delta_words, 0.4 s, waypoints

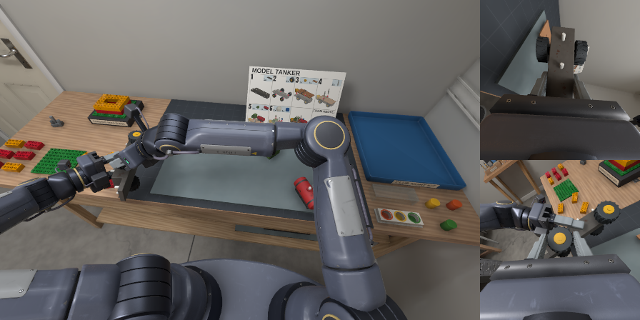R -317 444 350, -79 58 18, 39 26 89, 52. L -352 514 399, 66 27 70, 18 -96 19, 46. Base. Camera 1502, 0 79 61, 100 0 0

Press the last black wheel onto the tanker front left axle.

R right 3 down 5 away 1 tipaway 0 close 10 L right 2 up 2 near 1 tipright 1 close 10 B500500500
